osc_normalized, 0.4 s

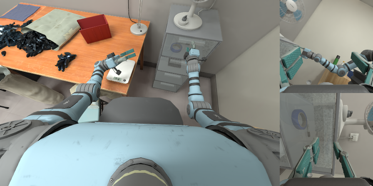R 653 -337 186, 97 -20 -15, 14 -3 99, 38. L 472 65 273, 2 -89 46, -84 23 49, 120. Camera 80 2 655, 40 1 -92, 4 -100 0

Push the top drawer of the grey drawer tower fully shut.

[-0.311, 0.058, 0.002, 0.000, -0.006, -0.003, -0.79, -0.002, -0.002, 0.000, 0.000, 0.000, -0.001, -1.00]
